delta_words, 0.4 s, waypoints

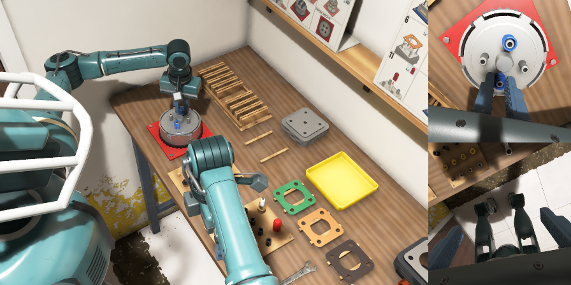R -9 759 454, 0 100 0, 32 0 -95, 110. L -100 965 980, -1 100 2, -97 -2 25, 16. Base. Camera 1047, 0 75 66, 100 0 0

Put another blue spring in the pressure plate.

R right 0 L down 2 tipaway 0 close 16 B501500500
